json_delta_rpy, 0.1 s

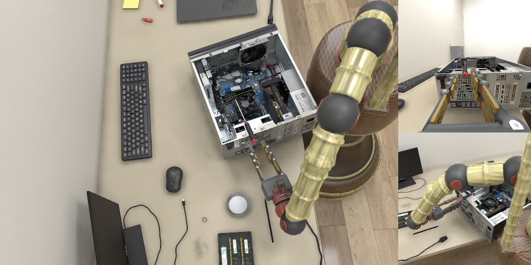R 340 401 176, 54 -84 -1, -84 -54 0, 34. Camera 274 943 1541, 19 -38 -90, -97 -21 -12

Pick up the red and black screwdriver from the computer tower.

{"arm": {"position": {"x": 1.7, "y": -1.3, "z": -1.0}, "rotation": {"roll": -0.4, "pitch": -0.2, "yaw": -0.5}}}
